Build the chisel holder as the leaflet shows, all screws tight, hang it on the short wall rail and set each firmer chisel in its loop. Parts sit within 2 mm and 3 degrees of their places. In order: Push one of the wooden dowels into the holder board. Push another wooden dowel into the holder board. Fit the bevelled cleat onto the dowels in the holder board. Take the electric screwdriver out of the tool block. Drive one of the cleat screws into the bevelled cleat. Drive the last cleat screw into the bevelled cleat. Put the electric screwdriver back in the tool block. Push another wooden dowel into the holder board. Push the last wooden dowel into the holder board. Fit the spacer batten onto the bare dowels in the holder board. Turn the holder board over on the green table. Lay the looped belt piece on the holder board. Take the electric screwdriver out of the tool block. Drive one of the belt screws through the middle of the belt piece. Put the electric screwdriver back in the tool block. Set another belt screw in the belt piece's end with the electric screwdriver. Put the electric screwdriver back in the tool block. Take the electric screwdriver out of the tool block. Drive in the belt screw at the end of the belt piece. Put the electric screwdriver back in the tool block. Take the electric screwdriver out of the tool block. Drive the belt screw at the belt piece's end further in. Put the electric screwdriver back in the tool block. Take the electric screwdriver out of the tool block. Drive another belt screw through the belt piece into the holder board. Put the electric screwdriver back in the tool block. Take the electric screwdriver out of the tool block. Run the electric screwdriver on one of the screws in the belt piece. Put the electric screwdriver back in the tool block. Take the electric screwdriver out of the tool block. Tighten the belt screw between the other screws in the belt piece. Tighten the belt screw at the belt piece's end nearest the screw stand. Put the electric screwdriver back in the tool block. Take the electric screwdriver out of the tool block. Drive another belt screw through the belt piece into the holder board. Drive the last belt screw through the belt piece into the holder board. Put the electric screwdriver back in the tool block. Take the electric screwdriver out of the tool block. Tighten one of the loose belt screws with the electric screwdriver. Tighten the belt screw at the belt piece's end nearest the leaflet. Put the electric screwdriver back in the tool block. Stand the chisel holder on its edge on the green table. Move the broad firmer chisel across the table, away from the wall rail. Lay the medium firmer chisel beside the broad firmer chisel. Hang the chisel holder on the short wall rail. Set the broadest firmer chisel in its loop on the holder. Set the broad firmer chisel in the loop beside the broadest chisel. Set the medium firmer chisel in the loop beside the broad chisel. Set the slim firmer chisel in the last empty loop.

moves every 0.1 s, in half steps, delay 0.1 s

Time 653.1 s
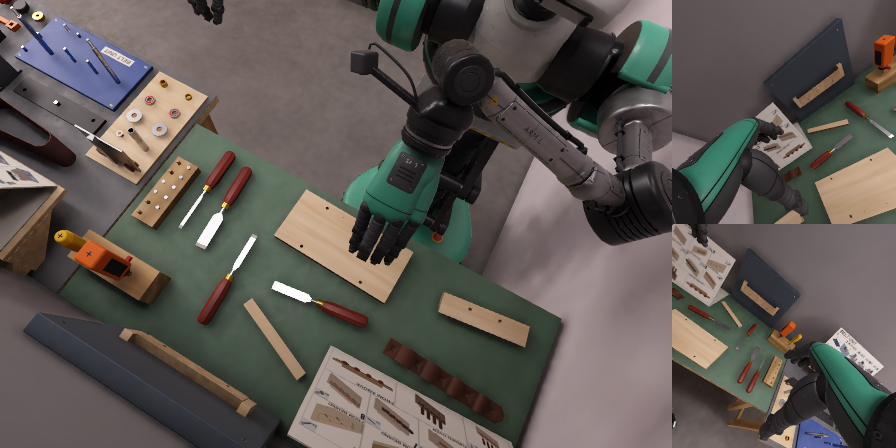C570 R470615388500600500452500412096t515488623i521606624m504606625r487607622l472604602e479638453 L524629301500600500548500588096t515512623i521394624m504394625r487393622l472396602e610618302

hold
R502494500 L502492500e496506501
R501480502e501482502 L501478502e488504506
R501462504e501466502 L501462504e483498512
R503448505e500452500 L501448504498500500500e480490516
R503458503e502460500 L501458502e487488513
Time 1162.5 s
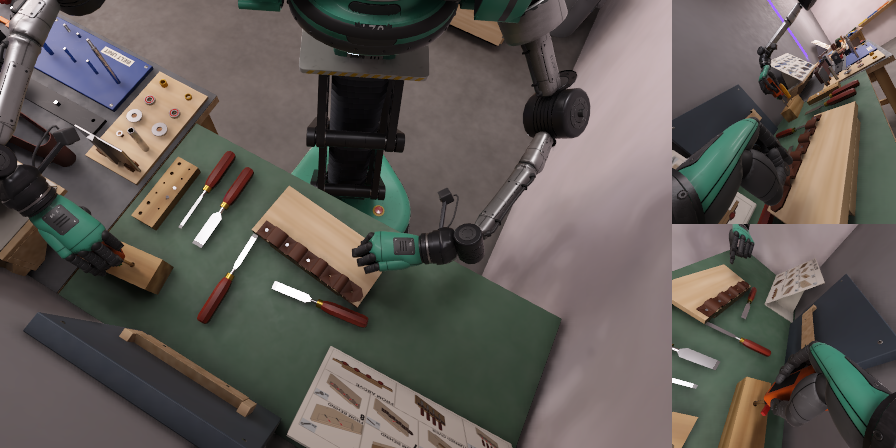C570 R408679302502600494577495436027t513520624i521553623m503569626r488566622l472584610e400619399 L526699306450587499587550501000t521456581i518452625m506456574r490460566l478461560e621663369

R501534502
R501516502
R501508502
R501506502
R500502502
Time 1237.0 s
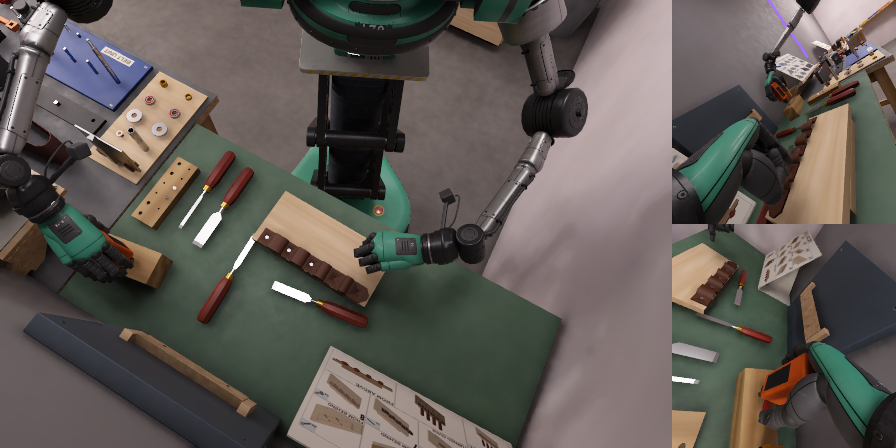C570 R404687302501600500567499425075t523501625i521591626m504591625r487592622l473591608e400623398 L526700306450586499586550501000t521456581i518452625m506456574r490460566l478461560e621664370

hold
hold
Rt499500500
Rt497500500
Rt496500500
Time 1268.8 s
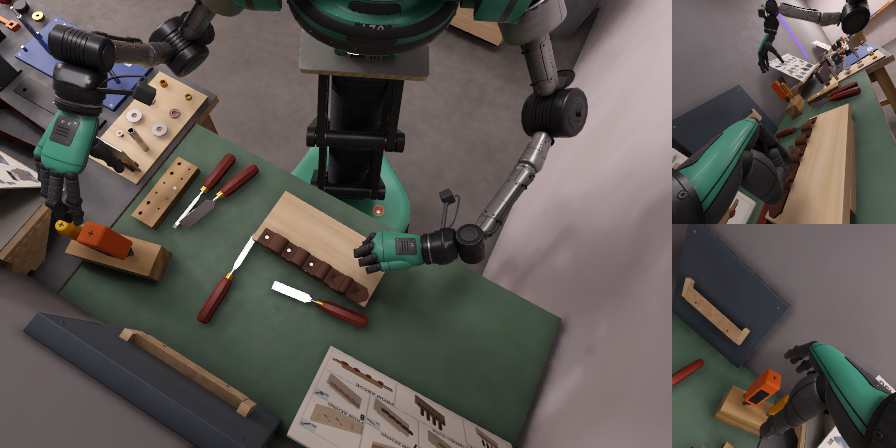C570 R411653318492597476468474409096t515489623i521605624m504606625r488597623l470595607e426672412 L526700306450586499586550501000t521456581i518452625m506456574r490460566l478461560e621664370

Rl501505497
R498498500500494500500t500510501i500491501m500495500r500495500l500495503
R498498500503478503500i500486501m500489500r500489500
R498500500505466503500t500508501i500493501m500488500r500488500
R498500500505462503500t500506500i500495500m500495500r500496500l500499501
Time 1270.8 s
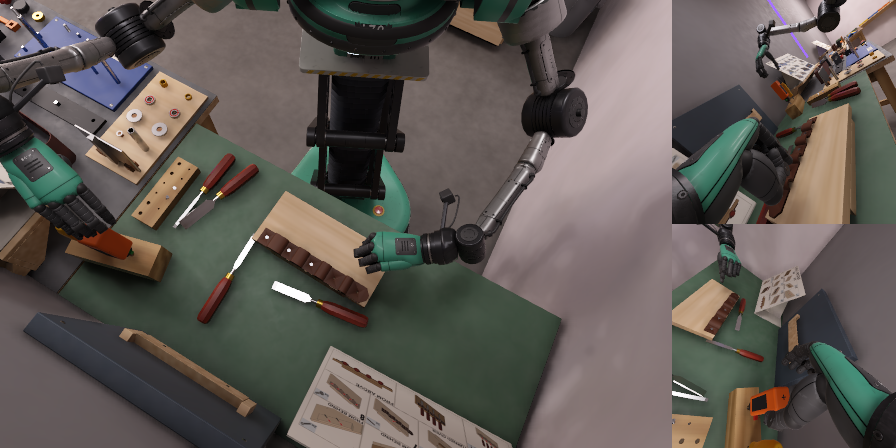C570 R408657313502600491572492431074t515502624i521591626m504592625r488592622l472593608e411652399 L526700306450586499586550501000t521456581i518452625m506456574r490460566l478461560e621664370

R488516479505462503500e489456460
R488516479505462503500e491454459
R486516480505462503500e499456452
R488522481503464503500e507468450
R490532483503470503500e509476459
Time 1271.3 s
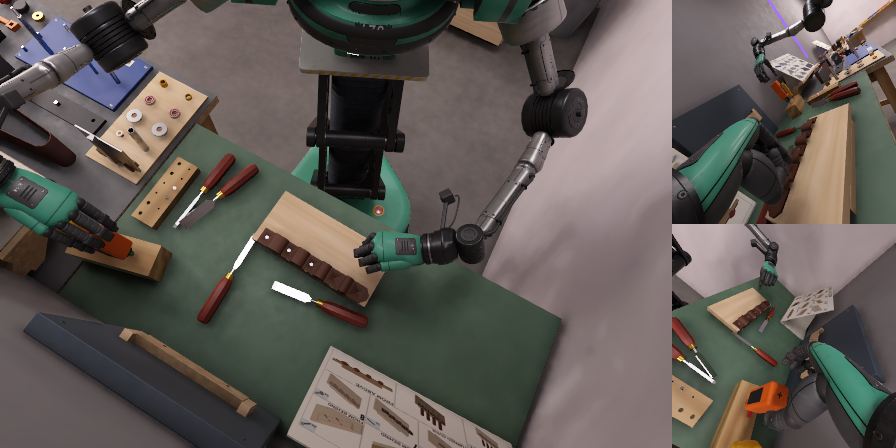C570 R404662308502600499592498460074t515502624i521591626m504592625r488592622l472593608e409641387 L526700306450586499586550501000t521456581i518452625m506456574r490460566l478461560e621664370

R493534488503480503500e508486473
R497518495
R500504500500498500500
hold
hold
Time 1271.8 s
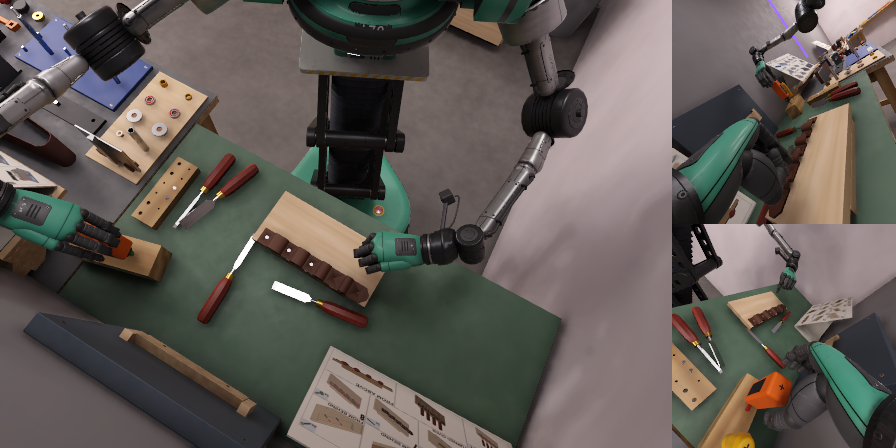C570 R403668306501600501597500474074t515502624i521591626m504592625r488592622l472593608e410638381 L526700306450586499586550501000t521456581i518452625m506456574r490460566l478461560e621664370

hold
R500524500
R502546500502502500500
R502556500
R502554500
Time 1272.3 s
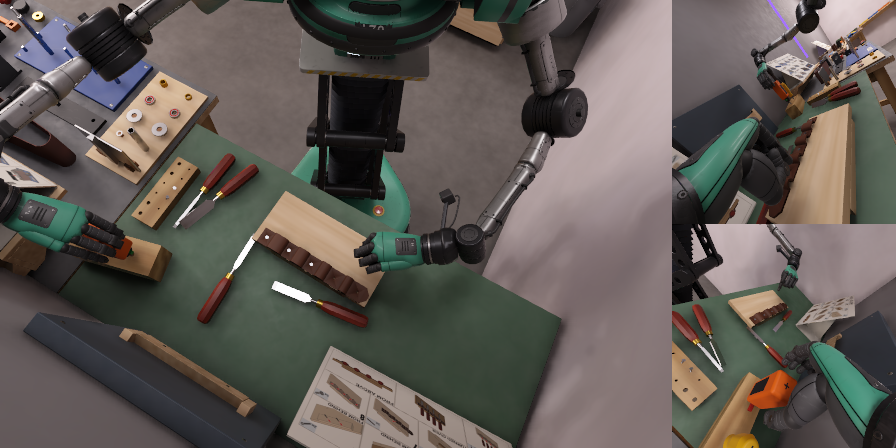C570 R403672306501600501597500474074t515502624i521591626m504592625r488592622l472593608e410640382 L526700306450586499586550501000t521456581i518452625m506456574r490460566l478461560e621664370

R502552500
R502550500
R500540500
R500530500
R498516500
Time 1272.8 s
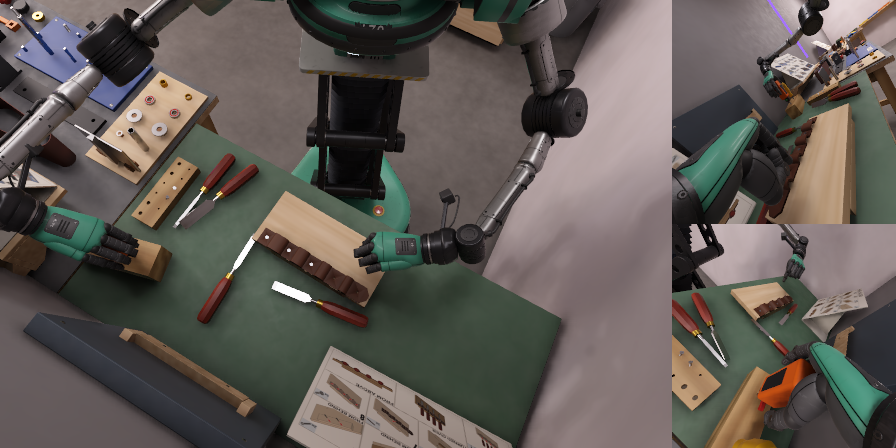C570 R403685306501600502596500474074t515502624i521591626m504592625r488592622l472593608e412644382 L526700306450586499586550501000t521456581i518452625m506456574r490460566l478461560e621664370

R500506500
hold
hold
hold
Rt500501500i500497500m500496500r500496500l500497501
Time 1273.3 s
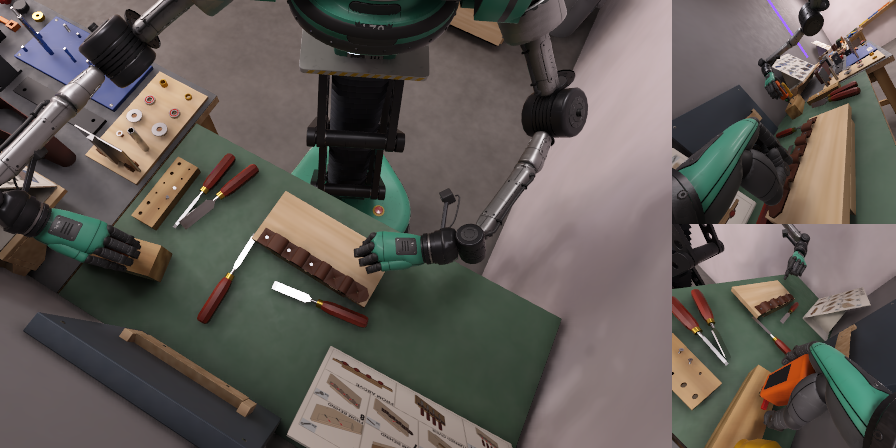C570 R403687306500600501596500474075t515502624i521591626m504592625r488592622l472593608e412644382 L527700306450586499586550501000t521456581i518452625m506456574r490460566l478461560e621664370

Ri500496500m500495500r500495500l500495501
Ri500496500m500495500r500495500
Ri500496500m500495500r500495500l500494500
Ri500496500m500495500r500495500l500494500
Ri500496500m500495500r500495500l500494500
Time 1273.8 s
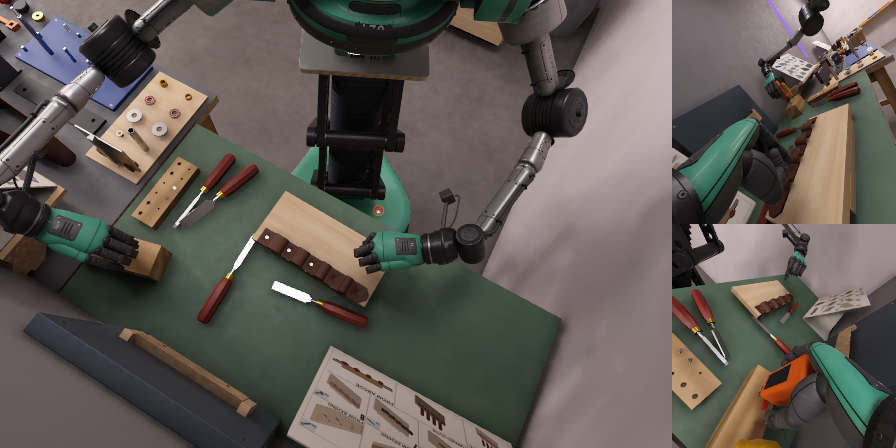C570 R403687306500600501596500474068t515503624i521587626m504586625r488586622l472587609e412644382 L526700306450586499586550501000t521456581i518452625m506456574r490460566l478461560e621664370

Ri500495500m500495500r500495500l500494500
Ri500496500m500495500r500495500l500494500
Ri500495500m500495500r500495500l500494500
Ri500495500m500495500r500495500l500494500
Ri500495500m500495500r500495500l500494500
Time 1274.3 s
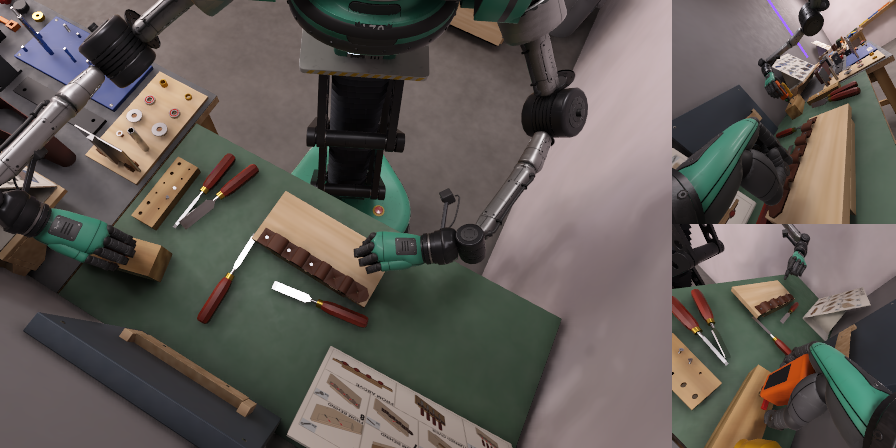C570 R403687306500600501596500474061t515503624i521580626m504578625r488578622l472576609e412644382 L526700306450586499586550501000t521456581i518452625m506456574r490460566l478461560e621664370

Ri500495500m500495500r500495500l500494500
Ri500494500m499500500r500495500l500495500
Ri500494500r500495500l500495500
Rt500506500i500498499m500498499l501501500
Rt501524499i500490498m500493499r500497499
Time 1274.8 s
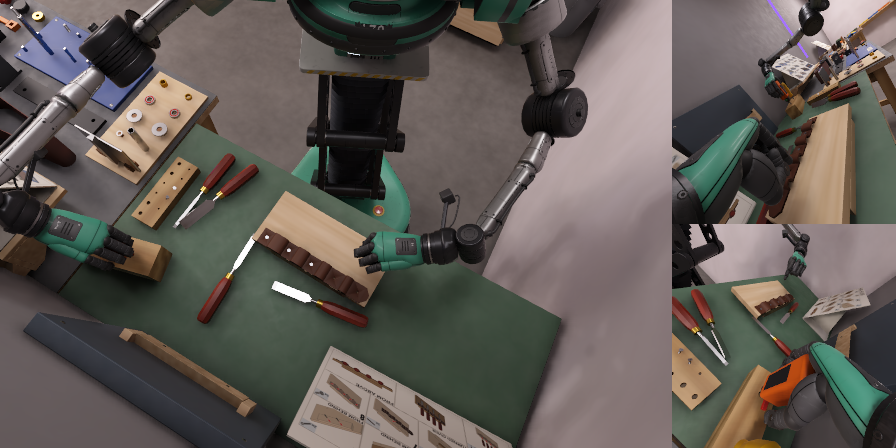C570 R403687306501600501597500474056t515503624i521573626m504575625r488570622l472567609e412644382 L527700306450586499586550501000t521456581i518452625m506456574r490460566l478461560e621664370

Rt502539494i500482495m501489497r500495499
Rt503539490i499476492m501487495r501492498l500501500
Rt502530491i499476492m501487495
R498494501t503535488i499469490m500480495r501492498l500495500
R498470501l500493500
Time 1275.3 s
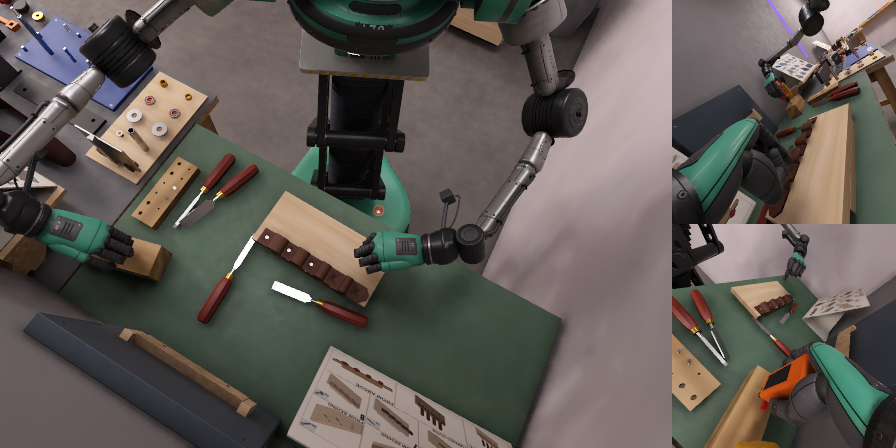C570 R403687306501600501597499474036t516520624i521571625m504572625r488568622l473569609e412644382 L527700306450586499586550501000t521456581i518452625m506456574r490460566l478461560e621664370

R498444501
R498428501t502536487m501481493r500492498
R500426502
R500424502
R500432502
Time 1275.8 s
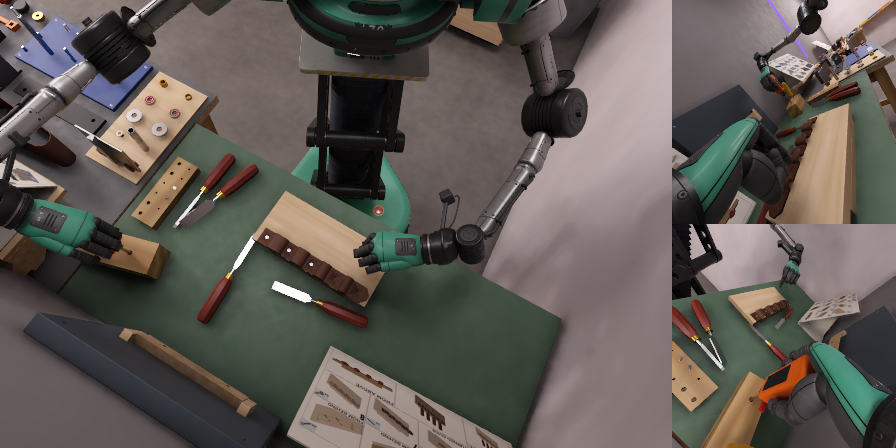C570 R403675306501600501596499474036t517519624i522569626m504569626r487565621l473562609e411641382 L526700306450586499586550501000t521456581i518452625m506456574r490460566l478461560e621664370

R500458500r501493498
hold
hold
hold
hold
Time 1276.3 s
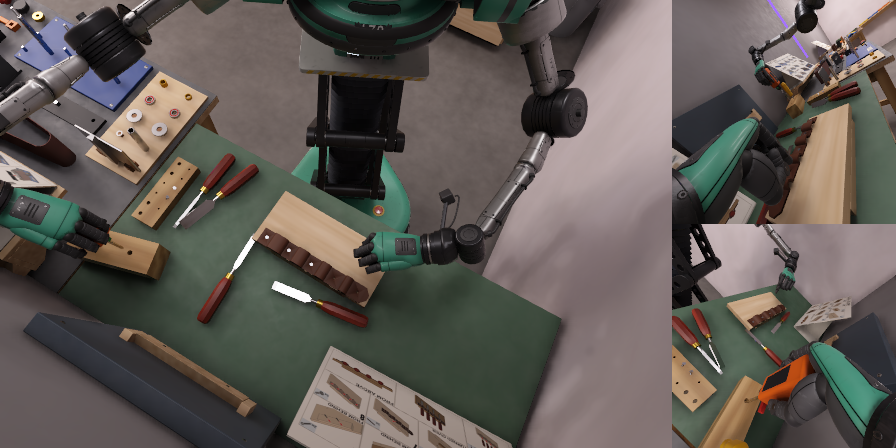C570 R403667306501600502596500474036t517518624i522568626m504568626r487564621l473562609e410638381 L526700306450586499586550501000t521456581i518452625m506456574r490460566l478461560e621664370

hold
Rt500538487r501493498
R502496500
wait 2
R506494501
R528488502498504500500
R556484505498510500500e488514534
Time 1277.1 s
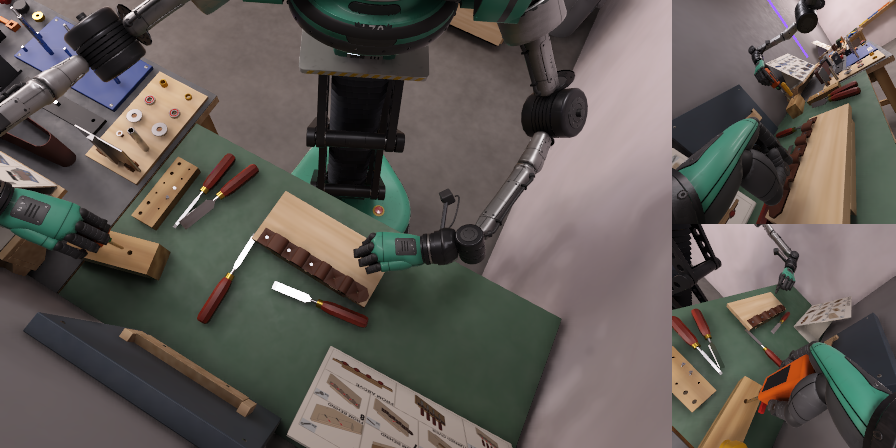C570 R403666306501600502596500474036t516517624i522568626m504568626r487563622l473562609e410638381 L526700306450586499586550501000t521456581i518452625m506456574r490460566l478461560e621664370

R586492508498516500500
R607502508499518498500
R615508510499520498500
R615510508497520497500
R615510508497520497500
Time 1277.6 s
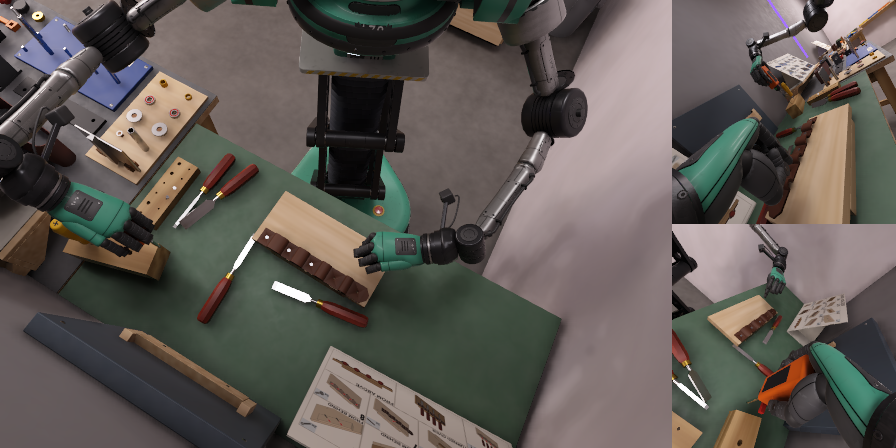C570 R425666307501600500592499461036t516517624i522568626m504568626r487563622l473562609e408644391 L526700306450586499586550501000t521456581i518452625m506456574r490460566l478461560e621664370

R615508508497520497500
R617508509497520497500
R617510509497520497500
R617510509497520497500
R615510508497520497500
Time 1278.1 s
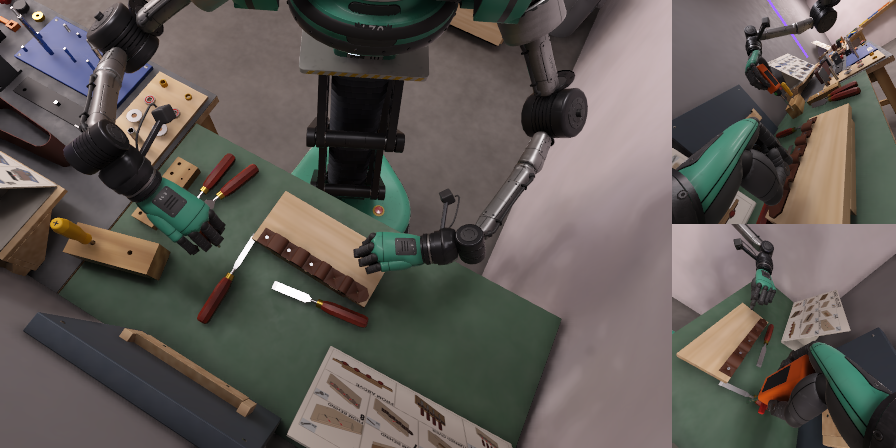C570 R455669309501600497584497445036t516517624i522567626m504568626r487563622l473562609e410650395 L526700306450586499586550501000t521456581i518452625m506456574r490460566l478461560e621664370

R615510508497520497500
R611510507497518497500
R593518507499514498500
R565526505499510498500
R532520503498506500500
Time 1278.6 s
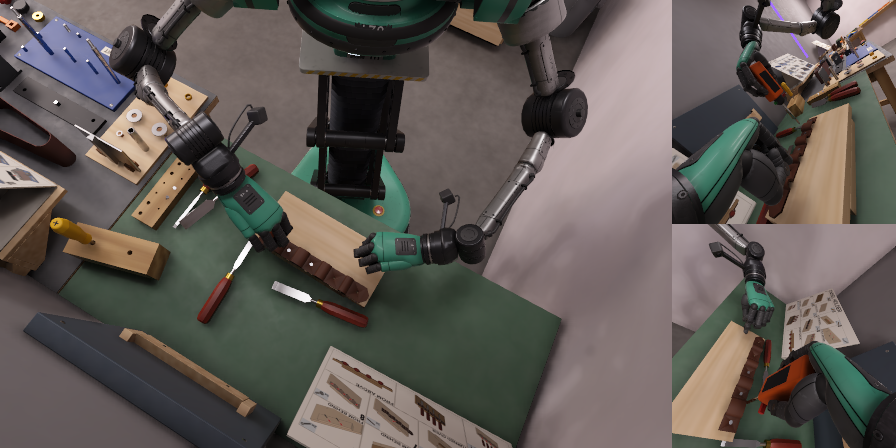C570 R484673310503600495573495432036t516517624i522567626m504568626r487563622l473562609e417658390 L526700306450586499586550501000t521456581i518452625m506456574r490460566l478461560e621664370

R510506502t499539487m501482492r502493498
hold
hold
hold
R500502500
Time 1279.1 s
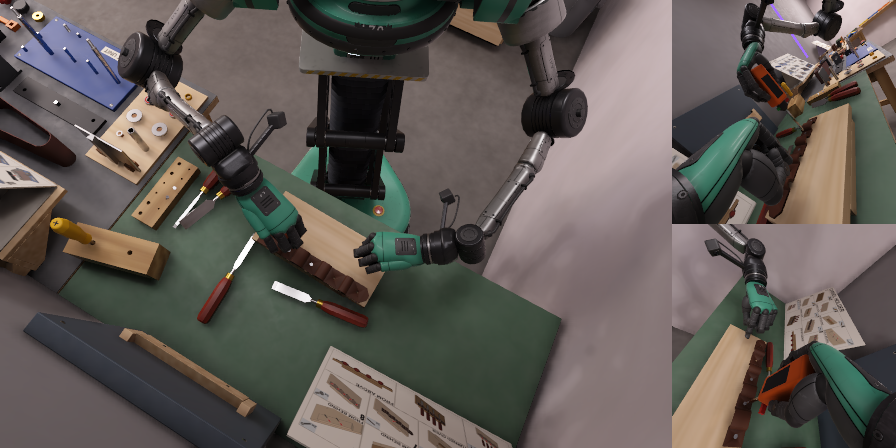C570 R488676311503600494572494430036t515517624i523567626m505568626r488564622l473562609e419660389 L526700306450586499586550501000t521456581i518452625m506456574r490460566l478461560e621664370

R500506500
R500506500
hold
hold
R501496502t501539487r501492497
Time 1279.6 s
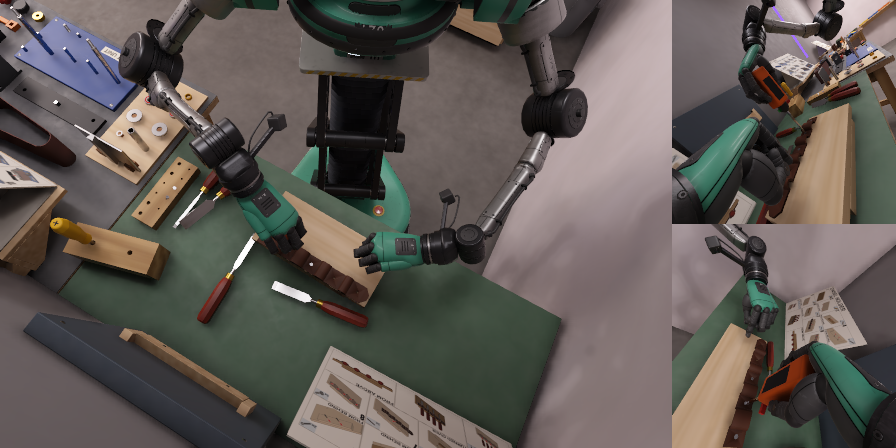C570 R488677310503600494572494431036t515517624i523567626m505568626r488564622l473562609e419660390 L526700306450586499586550501000t521456581i518452625m506456574r490460566l478461560e621664370

hold
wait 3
R502498500
R504500501
R502502500
R500502502
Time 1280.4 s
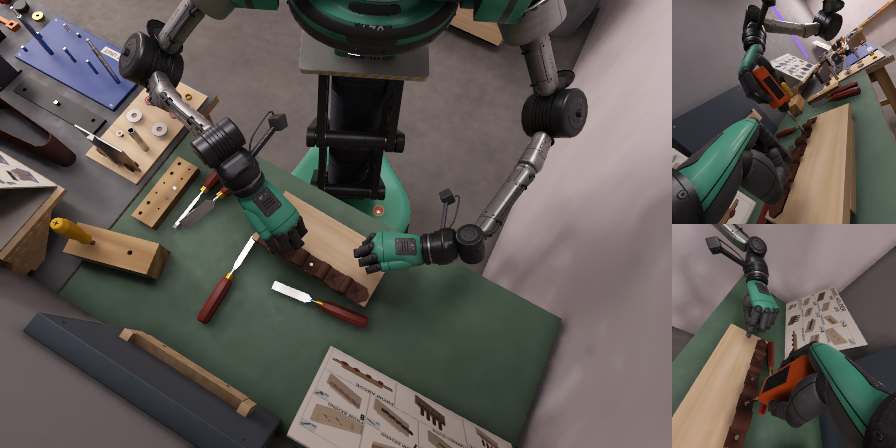C570 R488677311503600494572494431036t515517624i523567626m505568626r488564622l473562609e419661390 L526700306450586499586550501000t521456581i518452625m506456574r490460566l478461560e621664370

R500502502t502539487
hold
R500500500
R500500500
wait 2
L495522521499500494500
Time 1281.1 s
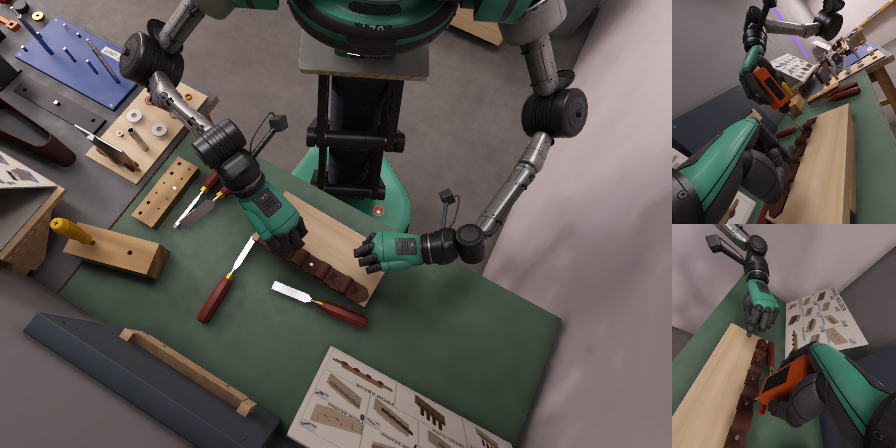C570 R488678311503600494572494431036t516517624i523567626m505568626r488563622l473562609e419661390 L526700306450586499586550501000t521456581i518452625m506456574r490460566l478461560e621664370

L491544541501500488500
R500504502 L490556551500500484500
R500510500 L491554547499500485500e511500513
R500514500 L495540530500500492500
R500518500 L498526510
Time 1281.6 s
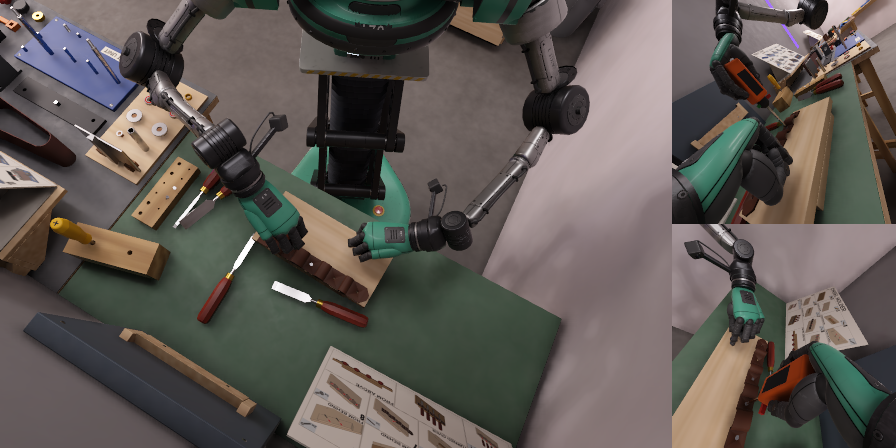C570 R488678311503600494572494431036t516517624i523567626m505568626r488563622l473562609e419661390 L525710315458591499591542501000t521456581i518452625m506456574r490460566l478461560e623665373

R500520500t503539487r501493498 L500518500
R498520500 L498516500
R496524499 L498510500502500499500
R498528500t506542484i497473490m499481494r500497499l500495500
R499530498t507541485r500498500l500494500
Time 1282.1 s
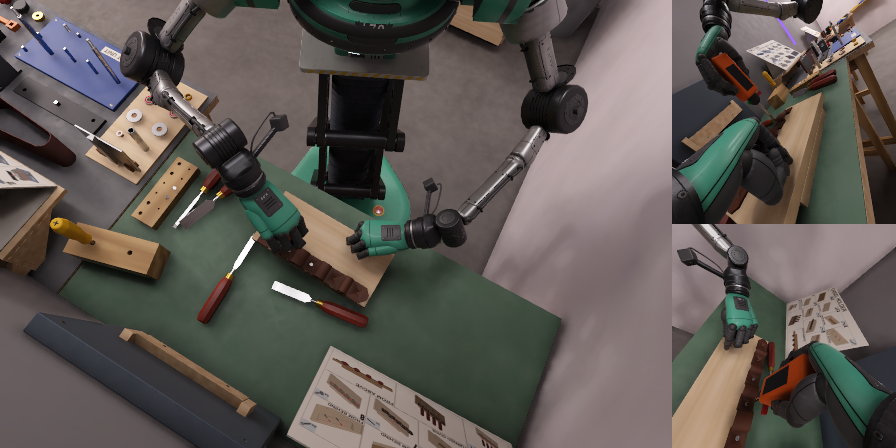C570 R489679311502600493572494431031t512521623i523565625m506568626r488557620l473562609e419661390 L525714317459591499591541501000t521456581i518452625m506456574r490460566l478461560e622666374

hold
Rt508542484i494472489m500478492r500498500l500497500 L500508498500500500500
Ri493471489m500477492r500497499l500497500
Ri495469488
R501532496t509543483i498467487m499475491r501497499l500497500
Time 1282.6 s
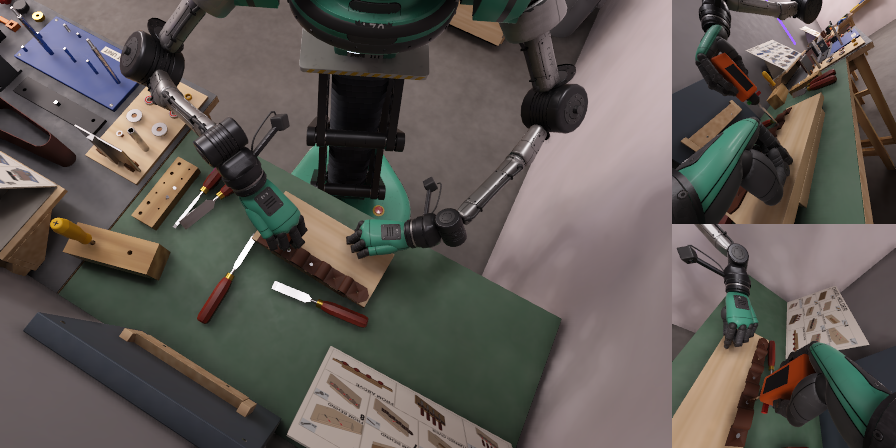C570 R488678311501600494572495431030t510522623i521566627m506569628r487553620l472555609e419661390 L525714317459591499591541501000t521456581i518452625m506456574r490460566l478461560e622666374

R499502494500500500500i497466487m499474491 L499502496
R499502494t509544482m500473490r501498500l500499500
Rt509545481i496465486m500472489r501498499
Ri495465486m499472489r501498500
Rt510547481
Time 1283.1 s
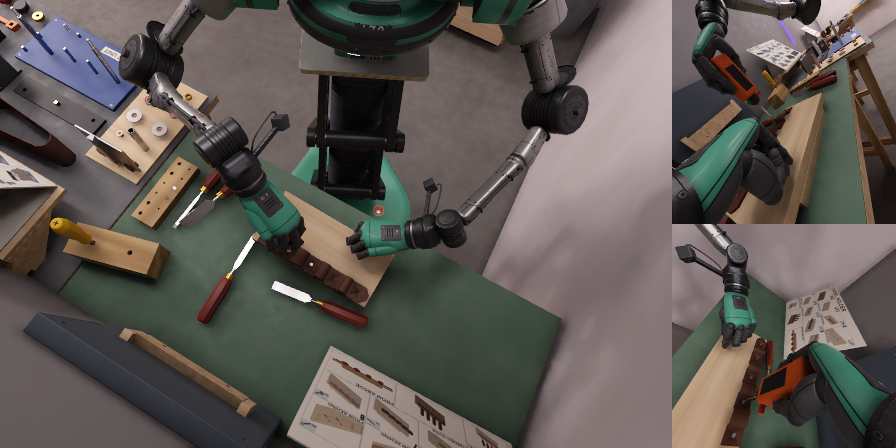C570 R488677310500600493572495431030t510521623i524564628m506567629r488549620l472553609e419660389 L525714316459591500591541502000t521456581i518452625m506456574r490460566l478461560e622666374

Rt510548480i497465485r501498500
Rt508550480i497464485m508474489r500498499
hold
Rt509545480i494458484
Rm500494497
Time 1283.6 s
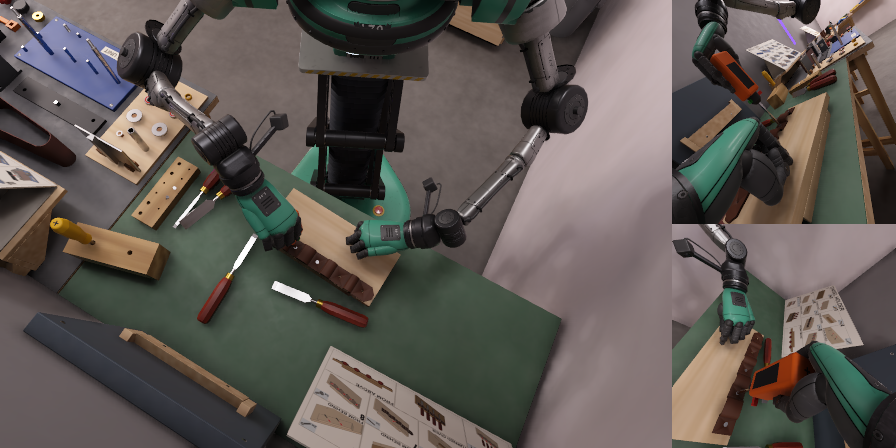C570 R486677310497600492572496430015t513528624i526571629m505545622r488546619l472553609e419660389 L524714317460591500591540502000t521456580i518454624m506456574r490460566l478461560e622666374

Rt508541480m500497499
Ri493449483
Rt503523487
R502502500t504512493i497481490m500503501
Rt503502501i499491495m500503503
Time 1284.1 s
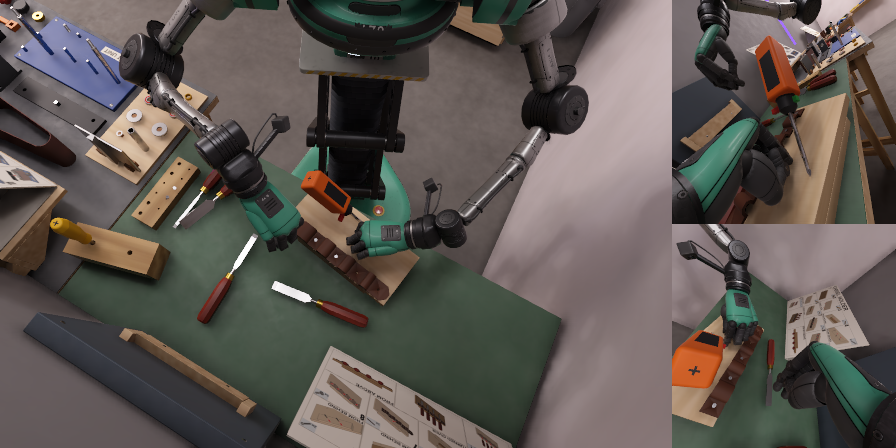C570 R488679310500600494572496431000t515565609i520538620m505537617r488546619l472553609e420661389 L525714316459591500591541502000t521456580i518453624m506456574r490460566l478461560e623666374

Rt504498503
Rt505498502
Rt505499501
Ri500499499
Ri500501500
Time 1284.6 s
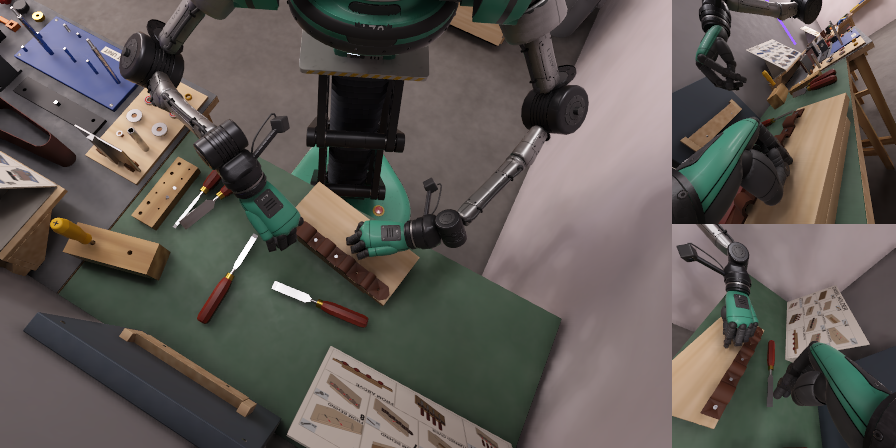C570 R488679311501600494572495431000t513567609i519530615m505539618r488546619l472553609e419661390 L525714316459591500591541502000t521456580i518452624m506456574r490460566l478461560e622666374

hold
hold
Ri500501501
hold
hold
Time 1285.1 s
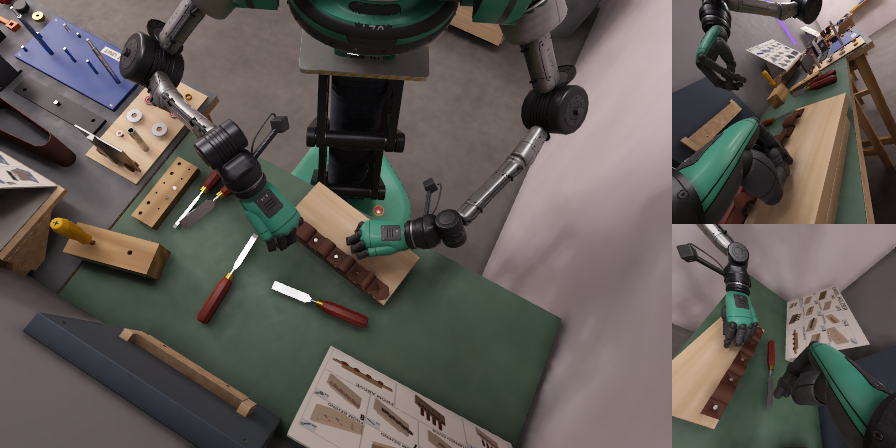C570 R488679311501600494572495431000t512568609i519531615m505540619r488546619l472553609e419661390 L525714316459591500591541502000t521456580i518452624m506456574r490460566l478461560e622666374

hold
hold
Rt502494504i500504503m500505503r500504502l499503501 L505474503500500498500
Rt499473512i502526510m498522507r499519504l497516503 L514444511499502494500
Rt497447516i504547510m497544507r498537504l498532501 L531430526497506485500
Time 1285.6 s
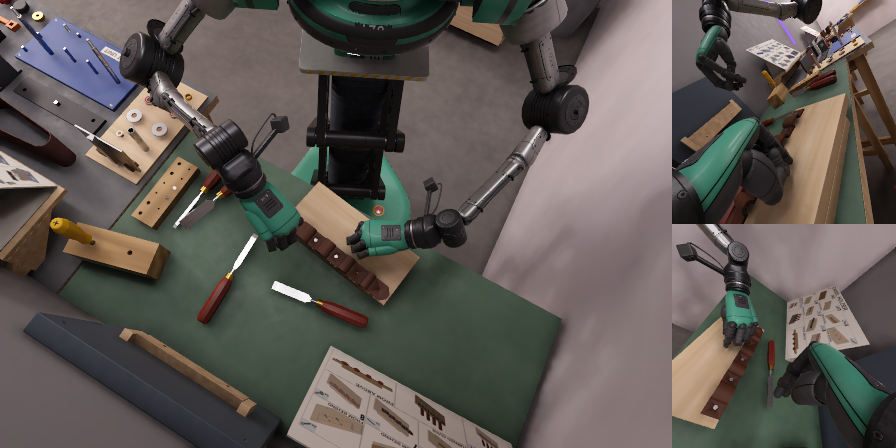C570 R488679311501600494572495431000t514568609i519532617m505540619r488547619l472553609e419661390 L525713317460592500592540502000t521456581i518452624m506456574r490460566l478461560e623665374

Rt496438516i504552507m498550507r500537501l500530499 L548436542499510477500
Rt499438516i501541505m499546508r501523499l503519497 L559438548500510471500
Rt504466502i498522498m502517499r501512498l502511497 L559440548500510471500
Ri498508498l502506498 L538462531500508482500
L514486511502504492500
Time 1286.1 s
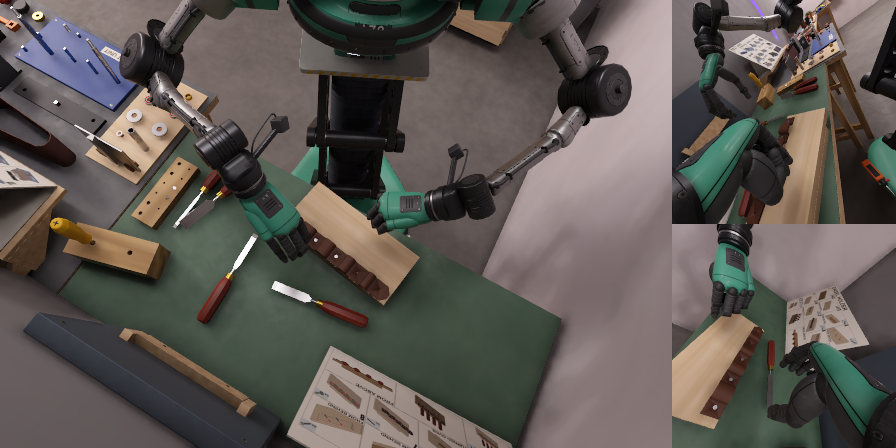C570 R488679310501600494572495431066t514507625i522586626m504589625r488589622l472590609e419661390 L538696327479598500598521495000t521456581i518452624m506456574r490460566l478461560e636652375

Rl500502499
hold
L500500500500500500500
hold
Rl500499500
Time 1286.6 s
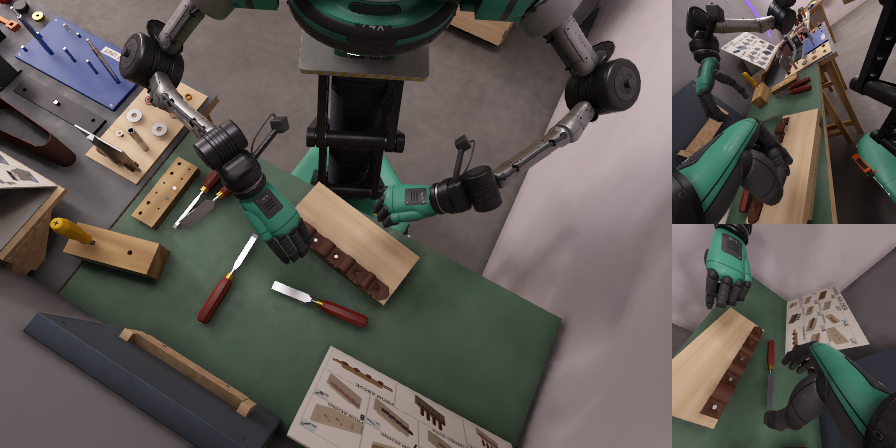C570 R488679310501600494572495431074t515502624i521591625m504591625r488592622l472593608e419661390 L540695328482598501598518493000t521456581i518452624m506456574r490460566l478461560e637650375

hold
Rl500501500
Rl500501500
hold
R498500501
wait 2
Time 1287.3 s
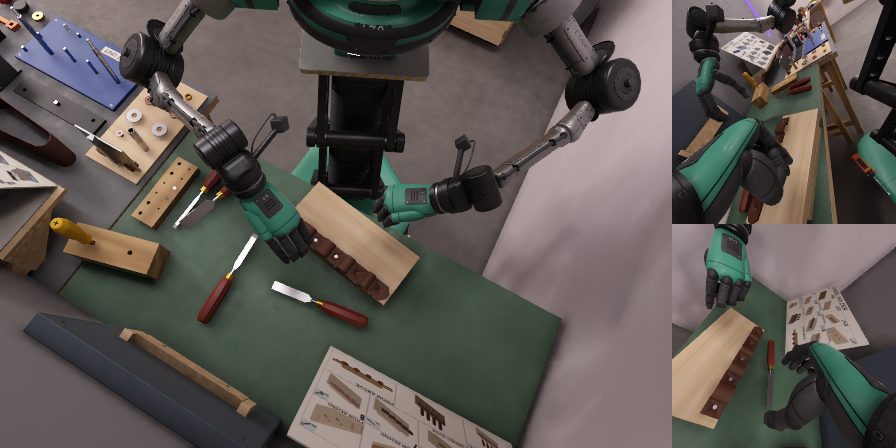C570 R488679310501600494572495431074t515502624i521591625m504591625r488592622l472593608e419661390 L540695328482598501598518493000t521456581i518452624m506456574r490460566l478461560e637650375

hold
B499501500
B494504500
B488508500
R503496505500500500500 B481513500
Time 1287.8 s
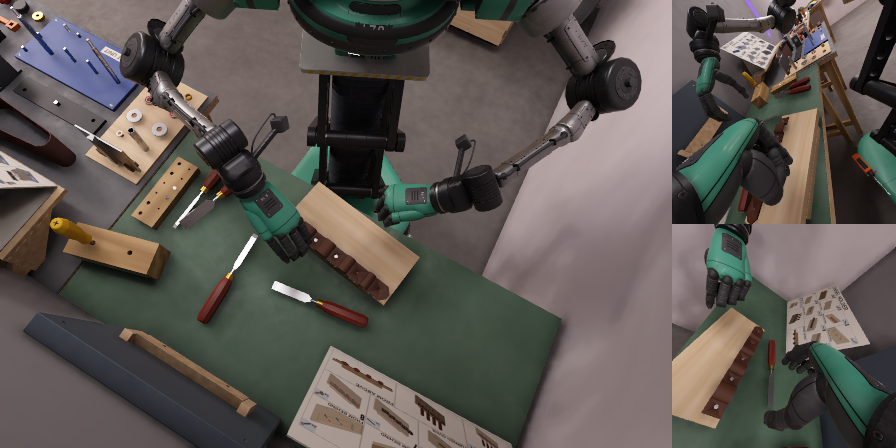C570 R488679311501600494572495431074t515502624i521591625m504591625r488592622l472593608e420661391 L540695329483598501598518493000t521456581i518452624m506456574r490460566l478461560e638650375

B475517500
B469521500
R503498503 B465525500
B460528500
B457530500
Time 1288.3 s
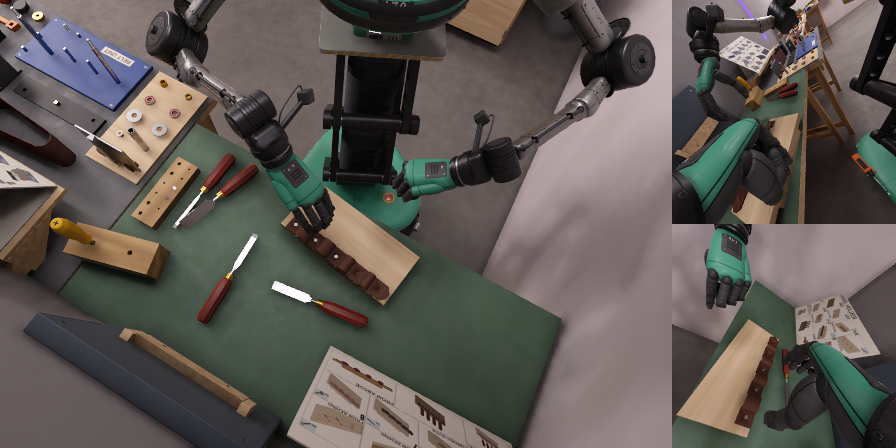C570 R500679326501600494572495431074t515502624i521591625m504591625r488592622l472593608e430661404 L552695344482598501598518493000t521456581i518452624m506456574r490460566l478461560e648650389

B454531501
B453533501
B452533500
B453533500
B454531500
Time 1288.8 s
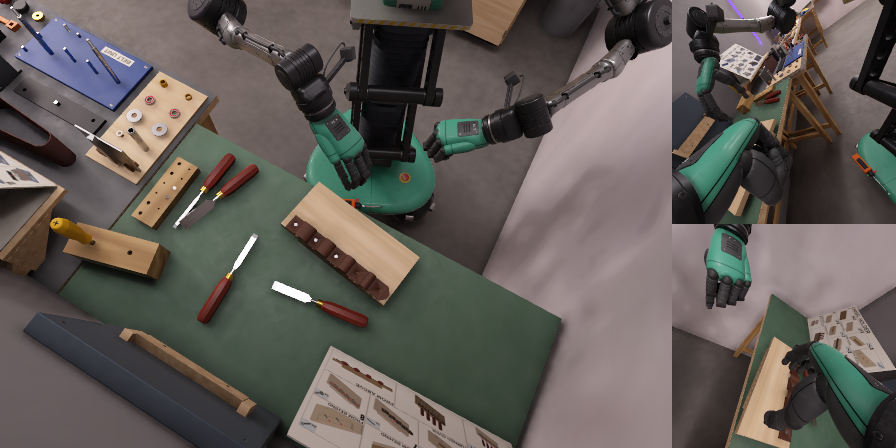C570 R518679350501600494572495431074t515502624i521591625m504591625r488592622l472593608e448661427 L570695368482598501598518493000t521456581i518452624m506456574r490460566l478461560e665650412

B457530500
B460528500
B464525501
B469521501
B475517500
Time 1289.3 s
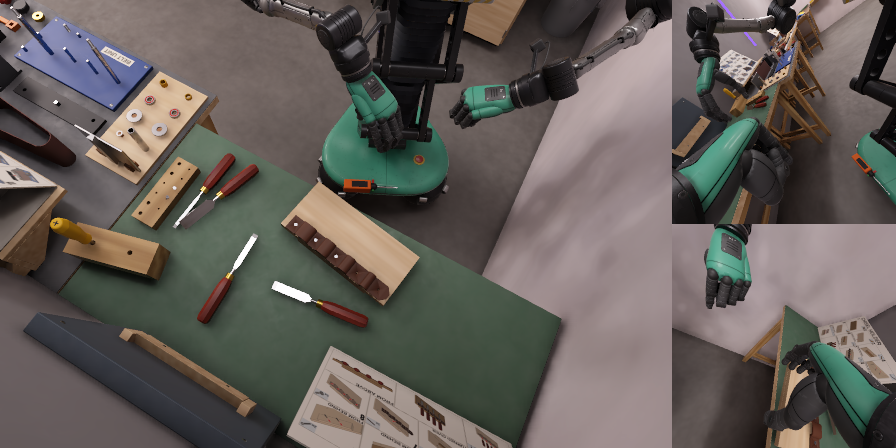C570 R534679370501600494572495431074t515502624i521591625m504591625r488592622l472593608e464661448 L586695388482598501598518493000t521456581i518452624m506456574r490460566l478461560e682650433

L497500497 B481514500
B487509500
hold
hold
hold
